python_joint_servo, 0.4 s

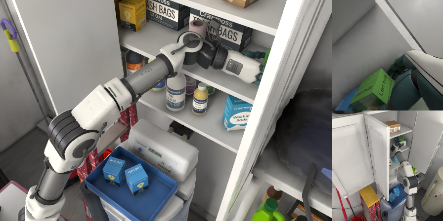R joints 42 22 24 58 -79 56 149, 878 -551 1497, 79 -56 -24, -57 -82 4, 78, tips 16 0 125, 21 93 126, 5 93 126, -12 93 121. Camera 168 -639 1991, 59 36 -73, 53 -85 1
arm.servo_j([0.727, 0.391, 0.426, 1.009, -1.371, 0.983, 2.601])
arm.gripper.move(0.078)
arm.move_thumb(0.016, 0.000, 0.125)
arm.move_index(0.021, 0.093, 0.126)
arm.move_middle(0.005, 0.093, 0.126)
arm.move_ring(-0.012, 0.093, 0.121)

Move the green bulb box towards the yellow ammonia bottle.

arm.servo_j([0.747, 0.406, 0.446, 0.971, -1.336, 0.941, 2.506])
arm.gripper.move(0.077)
arm.move_ring(-0.012, 0.094, 0.121)
